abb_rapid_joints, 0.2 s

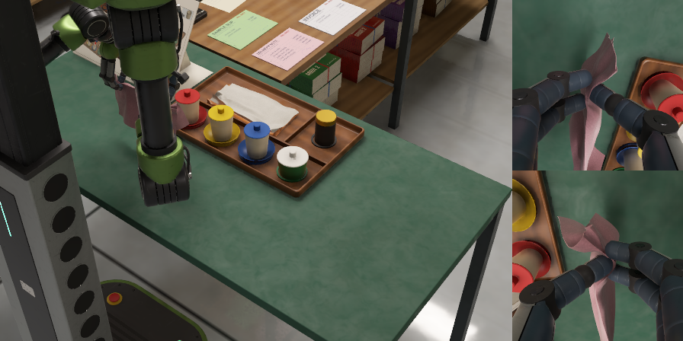R joints -51 -13 135 -30 -94 -138, 315 -13 980, -1 1 -100, -100 0 1, 0, tips 0 4 140, 12 15 144, -12 15 144. L joints -26 -27 145 -19 -83 -153, 315 147 981, -1 0 -100, 100 8 -1, 0, tips 0 0 143, 12 -14 146, -12 -16 144. Torso joints 685. Base. Camera -768 -1142 2168, 58 45 -67, 61 -79 -1
T_ROB_R: MoveAbsJ [-51.2,-12.6,134.9,-29.6,-94.2,-138.4], vmax, fine, tool0;
T_ROB_R: g_MoveTo 0.0;
T_ROB_R: Set_thumb [0.0,4.2,140.3];
T_ROB_R: Set_index [11.5,14.9,144.2];
T_ROB_R: Set_middle [-11.5,15.1,144.1];
T_ROB_L: MoveAbsJ [-25.9,-26.9,145.2,-19.1,-83.1,-153.3], vmax, fine, tool0;
T_ROB_L: g_MoveTo 0.0;
T_ROB_L: Set_thumb [0.0,0.4,143.1];
T_ROB_L: Set_index [11.5,-13.6,146.3];
T_ROB_L: Set_middle [-11.5,-16.2,144.0];
Set_torso [685.5];
Set_base [0.0,0.0,0.0];

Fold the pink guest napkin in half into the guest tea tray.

T_ROB_R: MoveAbsJ [-45.5,-10.3,137.4,-27.4,-96.2,-144.8], vmax, fine, tool0;
T_ROB_R: Set_thumb [0.0,24.1,126.2];
T_ROB_R: Set_index [11.5,-4.4,135.8];
T_ROB_R: Set_middle [-11.5,-4.1,136.0];
T_ROB_L: MoveAbsJ [-27.7,-19.6,145.0,-20.0,-90.3,-154.2], vmax, fine, tool0;
T_ROB_L: Set_thumb [0.0,-25.0,124.6];
T_ROB_L: Set_index [11.5,12.7,134.0];
T_ROB_L: Set_middle [-11.5,1.5,136.9];
Set_base [0.0,-0.1,0.0];
